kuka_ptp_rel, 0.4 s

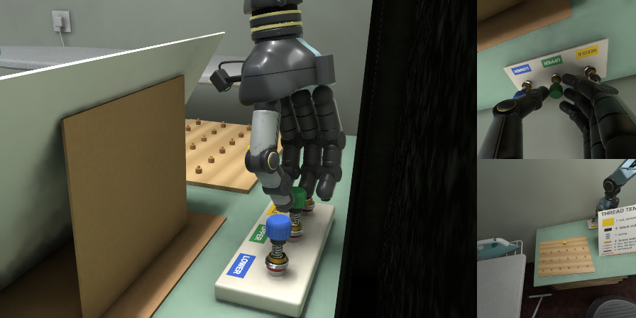R joints 11 44 13 100 -30 29 -42, 794 -39 856, 18 -9 -98, 41 91 -1, 27, tips 0 -27 176, 30 18 177, 0 24 179, -30 17 177. Torso joints 497. Camera 843 -566 1077, -21 92 -34, 97 23 2

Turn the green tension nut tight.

PTP_REL {A1 13.77, A2 3.22, A3 15.21, A4 0.14, A5 -6.32, A6 1.36, A7 -34.71}
GRIP(35.1)
SET_thumb({thumb_x 0.0, thumb_y -1.8, thumb_z -0.1})
SET_index({index_x 0.0, index_y 6.9, index_z 0.5})
SET_middle({middle_x 0.0, middle_y 1.5, middle_z 0.0})
SET_ring({ring_x 0.0, ring_y 7.0, ring_z 0.5})
